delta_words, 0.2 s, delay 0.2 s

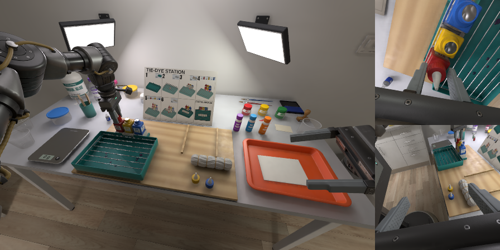R 251 259 194, -88 42 23, 24 -3 97, 110. L -333 428 553, -1 100 0, 2 0 -100, 38. Camera 560, 0 65 76, 100 0 0

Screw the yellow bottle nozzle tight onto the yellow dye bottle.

R right 0 L up 9 tipaway 0 open 7
